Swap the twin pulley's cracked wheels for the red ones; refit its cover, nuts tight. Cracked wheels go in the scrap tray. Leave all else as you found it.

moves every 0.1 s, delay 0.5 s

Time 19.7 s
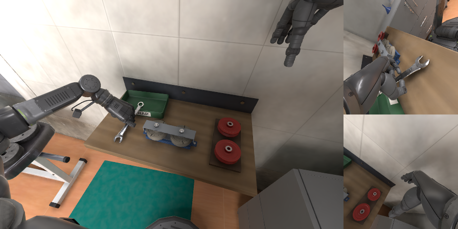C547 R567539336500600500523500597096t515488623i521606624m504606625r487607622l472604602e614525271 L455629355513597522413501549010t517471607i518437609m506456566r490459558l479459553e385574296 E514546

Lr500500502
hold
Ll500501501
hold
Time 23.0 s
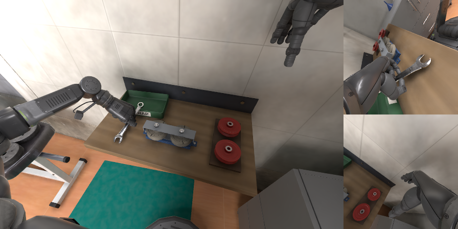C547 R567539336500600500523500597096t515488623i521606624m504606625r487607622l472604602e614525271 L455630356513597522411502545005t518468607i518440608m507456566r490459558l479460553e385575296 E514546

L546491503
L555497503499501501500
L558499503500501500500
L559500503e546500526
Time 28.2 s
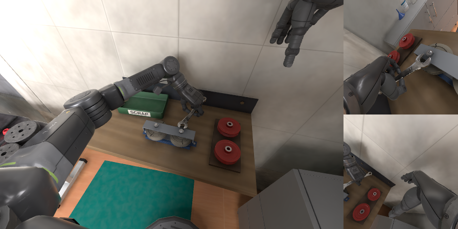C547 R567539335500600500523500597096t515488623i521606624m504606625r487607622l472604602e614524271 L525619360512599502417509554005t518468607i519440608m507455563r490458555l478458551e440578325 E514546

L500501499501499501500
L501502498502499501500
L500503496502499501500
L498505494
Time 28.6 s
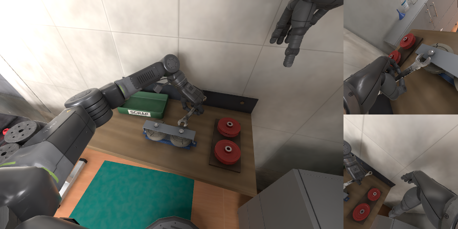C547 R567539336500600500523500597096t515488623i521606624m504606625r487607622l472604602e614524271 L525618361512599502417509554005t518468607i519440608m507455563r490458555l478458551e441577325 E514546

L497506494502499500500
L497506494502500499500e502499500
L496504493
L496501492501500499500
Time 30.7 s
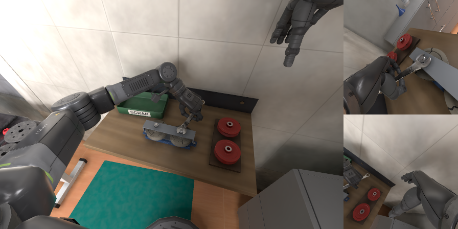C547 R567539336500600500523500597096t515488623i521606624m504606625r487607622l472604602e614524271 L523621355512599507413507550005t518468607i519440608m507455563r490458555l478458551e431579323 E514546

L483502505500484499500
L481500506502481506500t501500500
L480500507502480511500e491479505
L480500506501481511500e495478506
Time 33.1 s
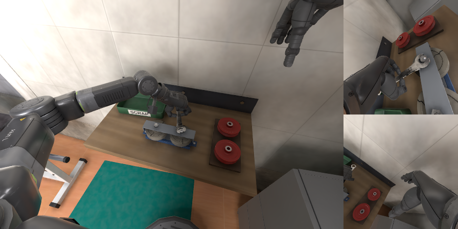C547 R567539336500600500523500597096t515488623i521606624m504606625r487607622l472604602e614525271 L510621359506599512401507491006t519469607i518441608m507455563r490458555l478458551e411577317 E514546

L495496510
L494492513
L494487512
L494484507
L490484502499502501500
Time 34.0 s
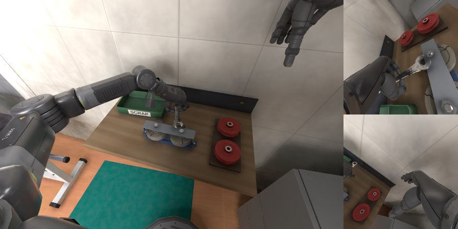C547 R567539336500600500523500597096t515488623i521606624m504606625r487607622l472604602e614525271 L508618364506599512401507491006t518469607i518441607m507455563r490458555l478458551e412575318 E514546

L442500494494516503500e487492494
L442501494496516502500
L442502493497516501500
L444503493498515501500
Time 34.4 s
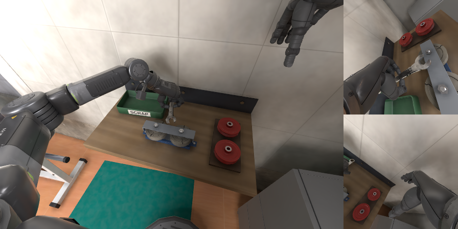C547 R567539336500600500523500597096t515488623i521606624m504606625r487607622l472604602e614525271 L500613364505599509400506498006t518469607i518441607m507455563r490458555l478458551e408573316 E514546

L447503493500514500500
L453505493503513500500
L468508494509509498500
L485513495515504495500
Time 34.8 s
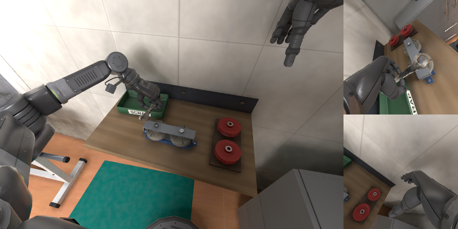C547 R567539336500600500523500597096t515488623i521606624m504606625r487607622l472604602e614524271 L479612361503600501402502518006t518469607i518441607m507455563r490458555l478458551e400571311 E514546

L495516496519501493500e480498479
L497516497519500493500t499494497i501506497
L497514497517500494500
L498511498513500495500
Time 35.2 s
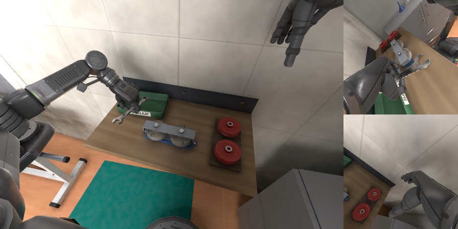C547 R567539336500600500523500597096t515488623i521606624m504606625r487607622l472604602e614525271 L458613358503600501407502537006t518469607i518441607m507455563r490458555l478458551e393570305 E514546

L499507499508500497500
L499504499503500498500
hold
hold
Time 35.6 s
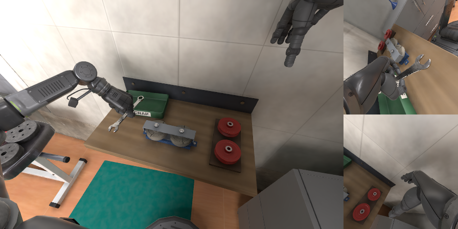C547 R567539336500600500523500597096t515488623i521606624m504606625r487607622l472604602e614525271 L455619358510597524409500541006t518469607i518441607m507455563r490458555l478458551e384570296 E514546

hold
hold
hold
L498501500
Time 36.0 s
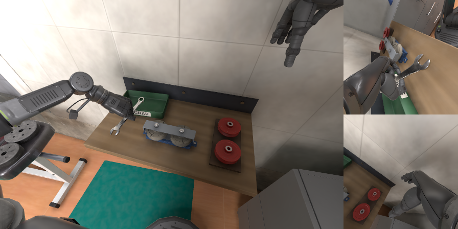C547 R567539336500600500523500597096t515488623i521606624m504606625r487607622l472604602e614525271 L455621358514592536409499540006t517469607i518441607m507455563r490458555l478458551e381570291 E514546

hold
hold
L499501500
hold
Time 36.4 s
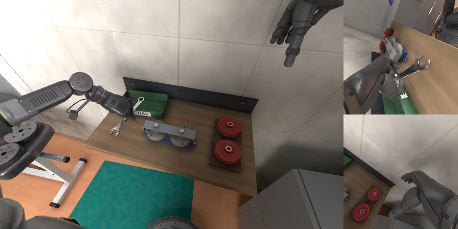C547 R567539336500600500523500597096t515488623i521606624m504606625r487607622l472604602e614525271 L455621357515592536409499540006t517469607i518441607m507455563r490458555l478458551e380570291 E514546

hold
L498506499500498500500
L498510499500497500500
L497514499500496500500
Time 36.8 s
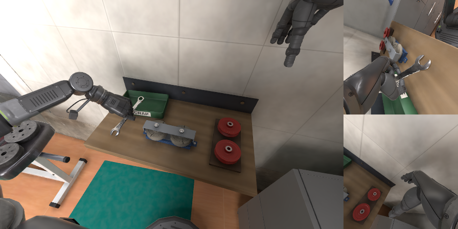C547 R567539336500600500523500597096t515488623i521606624m504606625r487607622l472604602e614525271 L455621358515592536409499540006t517469607i518441607m507455563r490458555l478458551e380570291 E514546

L498514500500495500500
L498514500500496500500
L498511500500497500500
L498510500
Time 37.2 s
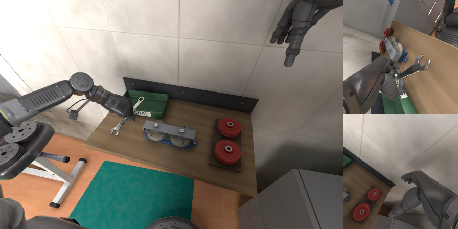C547 R567539336500600500523500597096t515488623i521606624m504606625r487607622l472604602e614525271 L455622358514592536408499540006t517469607i518441607m507455563r490458555l478458551e380570291 E514546

L498509499
hold
L498503500t501494496
hold
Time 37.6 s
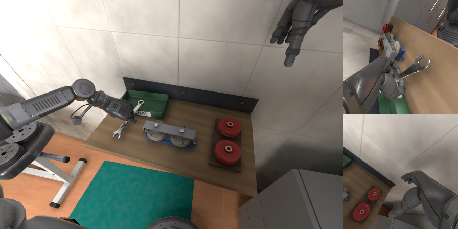C547 R567539336500600500523500597096t515488623i521606624m504606625r487607622l472604602e614525271 L455627358512592536406499534006t517469607i518441607m507455563r490458555l478458551e380571290 E514546

hold
hold
Lt500497499i501503499
Lt500500501i500501500
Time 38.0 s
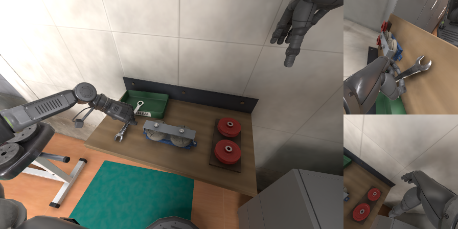C547 R567539336500600500523500597096t515488623i521606624m504606625r487607622l472604602e614525271 L455630358511592537406499533006t517469607i518441607m507455563r490458555l478458551e380572290 E514546

Lt500501500i500499500
Lt500502500i500499499
Lt500503499i500498499
Lt500503500i500498500
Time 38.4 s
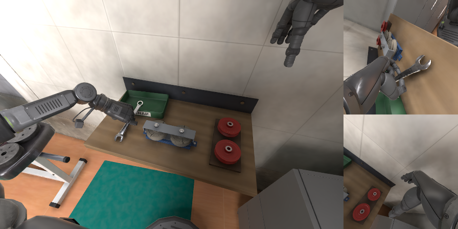C547 R567539336500600500523500597096t515488623i521606624m504606625r487607622l472604602e614525271 L455630358511592537406499533005t518468606i518440607m507455563r490458555l478458551e380572290 E514546

Lt499504500i499496500
Lt499502500m500501503r500501502l500502502
Lt500501500m500501506r500501504l500501503
Lm500500507r500502508l500501504
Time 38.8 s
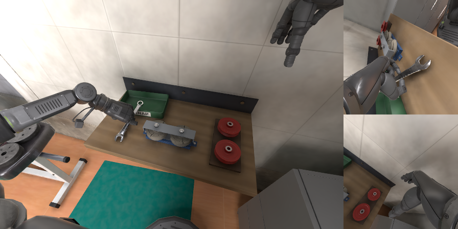C547 R567539336500600500523500597096t515488623i521606624m504606625r487607622l472604602e614525271 L455630358511592537406499533008t518469607i518438608m507455563r490458555l478458551e380572290 E514546

Lm500500506l501502504
Lm500500506r500501503l501502505
Lr500500502
Lr500500502
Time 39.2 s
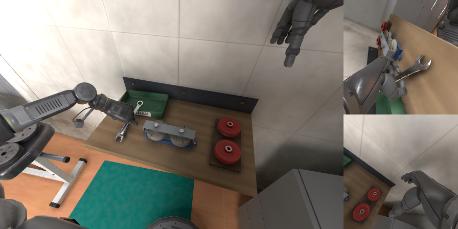C547 R567539336500600500523500597096t515488623i521606624m504606625r487607622l472604602e614525271 L455630358511592537406499533014t517473607i517434608m507456563r490458556l478458551e380572290 E514546

Ll500500502
Lr500500502
L499502500499501500500
L499502500498502501500
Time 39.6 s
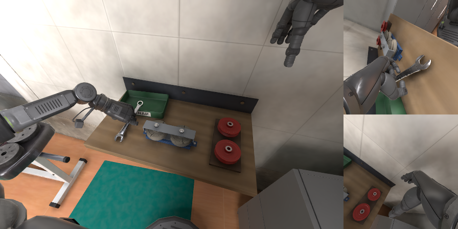C547 R567539336500600500523500597096t515488623i521606624m504606625r487607622l472604602e614525271 L455630358511592537406499533014t517473607i517434608m507456572r490460563l478461556e380572290 E514546

L499502500497502501500
L498501500497502502500
L498502500497502501500
L499502500497503501500
L499502500497503501500
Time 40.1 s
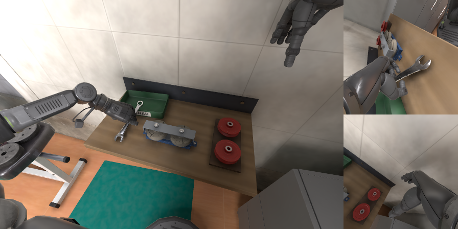C547 R567539336500600500523500597096t515488623i521606624m504606625r487607622l472604602e614525271 L455630358511592536406499533014t517473607i517434608m507456574r490460566l478461560e380572290 E514546

L499501500497502502500
L499502500497502502500
L499502500497502501500
L499502500498502501500
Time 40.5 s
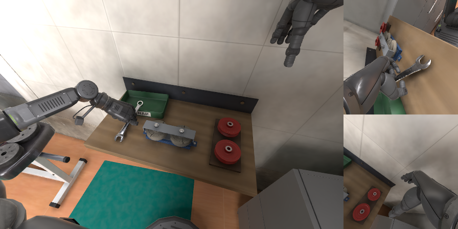C547 R567539336500600500523500597096t515488623i521606624m504606625r487607622l472604602e614525271 L455630358511594533407498536014t517473607i517434608m507456574r490460566l478461560e382573292 E514546

L499502500498502501500
hold
hold
hold
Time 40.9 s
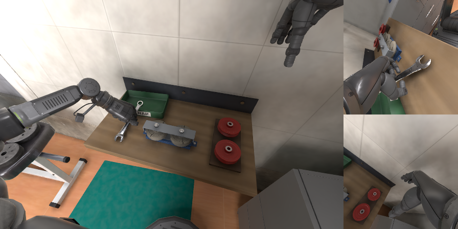C547 R567539336500600500523500597096t515488623i521606624m504606625r487607622l472604602e614525271 L455630358510595528408498539014t517473607i517434608m507456574r490460566l478461560e384574294 E514546

Lt500495500i501505500
hold
hold
Lt500502499i500505500
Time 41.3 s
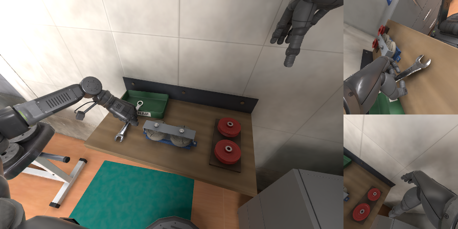C547 R567539336500600500523500597096t515488623i521606624m504606625r487607622l472604602e614525271 L455631357509596525409498541014t517473607i517434608m507456574r490460566l478461560e385574296 E514546

Li499500500
Lt500500499i500502499r500500499l501500499
Lt500496499i501503498m500500497r500500497l501500497
Lt500493498i501506497
Lm500500497r500500497l501500497
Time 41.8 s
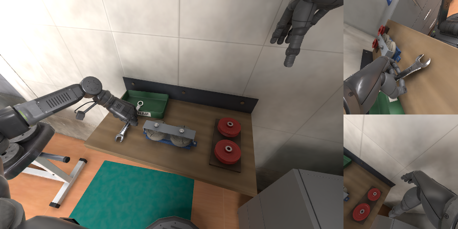C547 R567539336500600500523500597096t515488623i521606624m504606625r487607622l472604602e614525271 L455631357509596525409498541007t518469607i518438608m507456574r490460566l478461560e385574296 E514546

Lt501494498i501506498m500500497r500500497l501500497
Lm500500497
Lm500500497r500500497l500500498
Lm500500497r500500497l500500498
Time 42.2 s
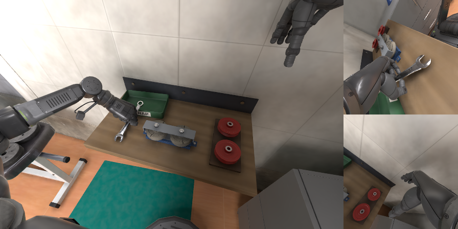C547 R567539336500600500523500597096t515488623i521606624m504606625r487607622l472604602e614525271 L455631357509596525409498541007t517470606i518440607m507456573r490460565l479461559e385574296 E514546

L498500500m500500497
L498494500499500501500
L499486500497500501500i501507497m500500497r499499498l500499499
L500475502491500503500
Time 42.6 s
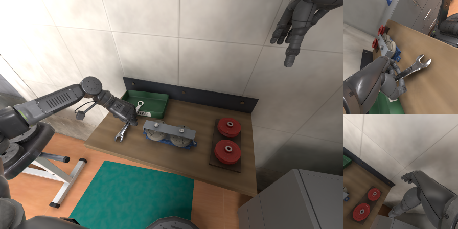C547 R567539336500600500523500597096t515488623i521606624m504606625r487607622l472604602e614525271 L455631357509596525409498541005t518468606i518440607m507456569r491460561l480461555e385574296 E514546

L501469503484500504500
L507468505482500505500m500499499r500499499l500499499e527490531
L515474506485501505500
L531483508491502503500
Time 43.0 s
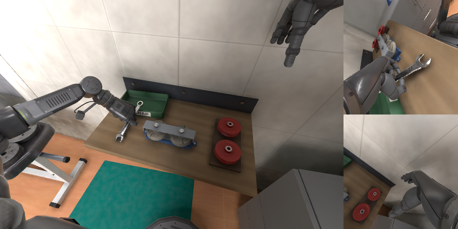C547 R567539336500600500523500597096t515488623i521606624m504606625r487607622l472604602e614525271 L455630357509596525409498541005t518468606i518440608m507456566r491460559l479461553e385574296 E514546

L545491510495503501500r500498499l500499499
L554497512498503501500
L558499514500503500500
L558501513501503500500e554498528
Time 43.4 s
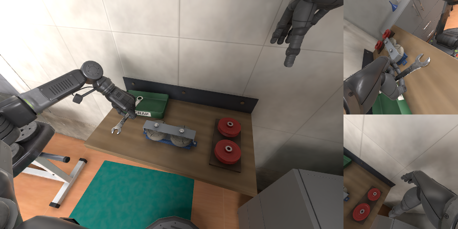C547 R567539336500600500523500597096t515488623i521606624m504606625r487607622l472604602e614525271 L456619358505600508409501541005t518468606i518440608m507456563r490459557l479460552e390572303 E514546

L556502512501504500500e557496525
L547504511e552497519
L535506508500502499500e544499513
L519512504500501498500
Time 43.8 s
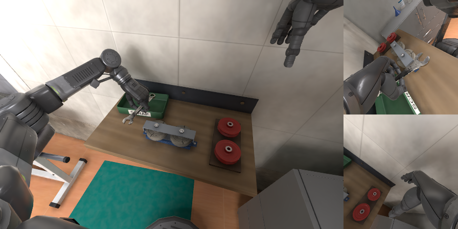C547 R567539336500600500523500597096t515488623i521606624m504606625r487607622l472604602e614525271 L472614362501600498410502544005t518468606i518440608m507455563r490457556l478458551e405572314 E514546

L506515502
L499512500
hold
hold
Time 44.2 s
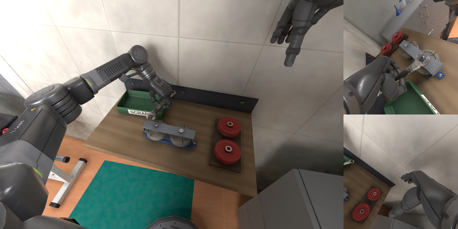C547 R567539335500600500523500597096t515488623i521606624m504606625r487607622l472604602e614524271 L494614367501600499412501548005t518468606i518440608m507455563r490457556l478458551e423571323 E514546

hold
hold
L498501500
hold
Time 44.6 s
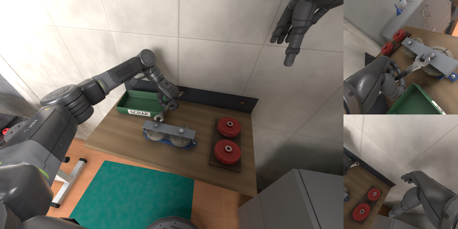C547 R567539335500600500523500597096t515488623i521606624m504606625r487607622l472604602e614524271 L499619368502600498413503549005t518468606i518440608m507455563r490457556l478458551e428573324 E514546

hold
hold
L499500500501501498500t499496497
L499499500502502497500
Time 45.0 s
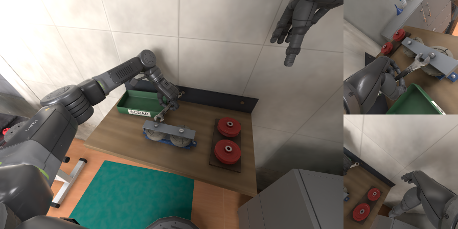C547 R567539335500600500523500597096t515488623i521606624m504606625r487607622l472604602e614524271 L499619368502600499413503549005t518468606i518440608m507455563r490457556l478458551e428573324 E514546

L499499501502502497500
L498499500503502497500
L498501499502502498500
L497503496502502498500
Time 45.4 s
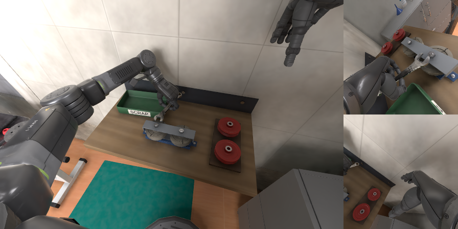C547 R567539335500600500523500597096t515488623i521606624m504606625r487607622l472604602e614524271 L499619368502600499413503549005t518468606i518440608m507455563r490457556l478458551e428573324 E514546

L498505494502501498500
L497506494
L497504493501500499500
L497502492501500499500
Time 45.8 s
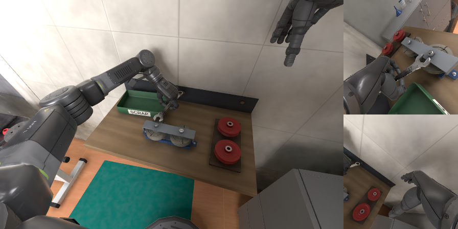C547 R567539335500600500523500597096t515488623i521606624m504606625r487607622l472604602e614524271 L499619369506600501414504551005t518468606i518440608m507455563r490457556l478458551e427574324 E514546

L497501493
hold
hold
hold
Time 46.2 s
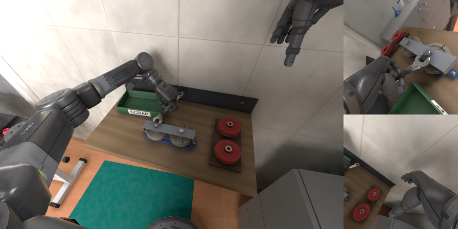C547 R567539335500600500523500597096t515488623i521606624m504606625r487607622l472604602e614524271 L498620367508600504415505553005t518468606i518440608m507455563r490457556l478458551e424575322 E514546

hold
hold
hold
L499500500
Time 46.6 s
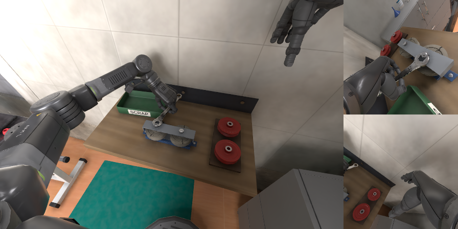C547 R567539335500600500523500597096t515488623i521606624m504606625r487607622l472604602e614524271 L498621365509599505415505553005t518467606i518440608m507455563r490457556l478458551e421576321 E514546

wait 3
L499500497500501500500
L499500495
L498500493500501500500
L497501493
L497501494
hold
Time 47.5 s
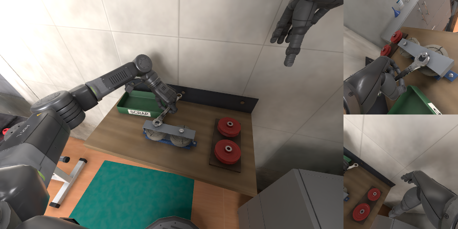C547 R567539335500600500523500597096t515488623i521606624m504606625r487607622l472604602e614524271 L498621365509599505415505553005t518467606i518440608m507455563r490457556l478458551e422576321 E514546

L496500499500498500500
L495500501500495499500
L493501502499493498500
L493501502498492497500
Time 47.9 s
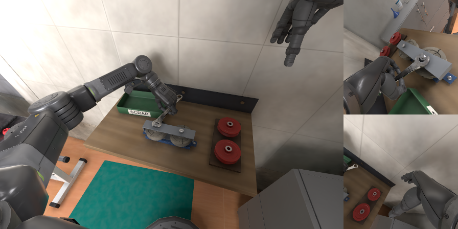C547 R567539335500600500523500597096t515488623i521606624m504606625r487607622l472604602e614524271 L498620363509599505416505554005t518467606i518440608m507455563r490457556l478458551e420576321 E514546

L491502503497491494500t499497499i501508496
L489502504496490491500
L486503505496488489500i502509495e487506492
L483503506497486490500
